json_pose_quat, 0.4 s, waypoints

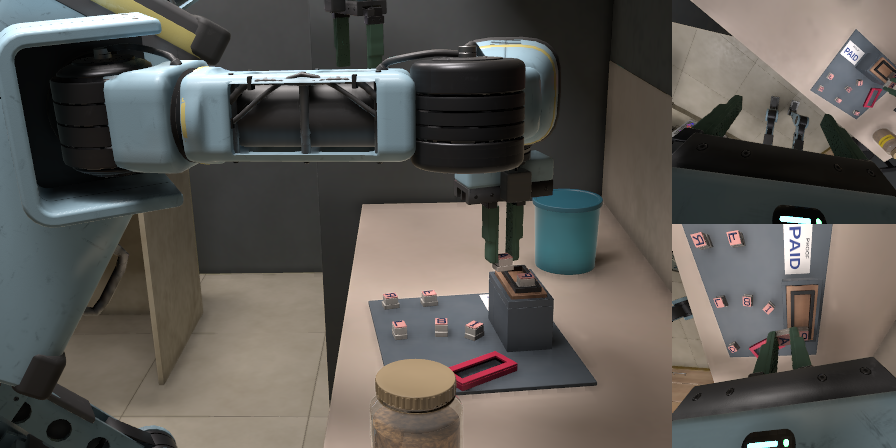R 539 -207 128, 0 0 -100, 99 -13 0, 17. L 486 111 334, 0 0 -100, 0 -100 0, 110. Base. Camera -14 -1075 509, 34 89 -32, 93 -37 -4
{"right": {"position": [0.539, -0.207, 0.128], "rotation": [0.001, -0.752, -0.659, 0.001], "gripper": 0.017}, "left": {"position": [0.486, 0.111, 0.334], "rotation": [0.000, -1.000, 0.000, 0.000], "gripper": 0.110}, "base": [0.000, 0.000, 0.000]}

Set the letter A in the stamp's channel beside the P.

{"right": {"position": [0.569, -0.208, 0.127], "rotation": [-0.003, -0.810, -0.587, -0.002], "gripper": 0.000}, "left": {"position": [0.486, 0.111, 0.335]}}
